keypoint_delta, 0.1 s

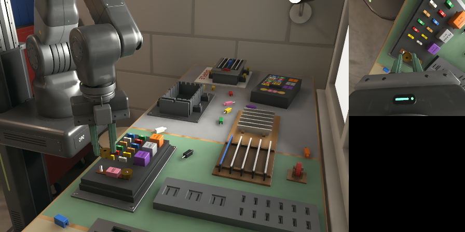R -151 371 615, 1 100 0, 94 -1 34, 24. Base. Camera 466, 0 43 90, 100 0 0

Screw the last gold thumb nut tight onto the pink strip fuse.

R488513492523499508477499492 B500500500
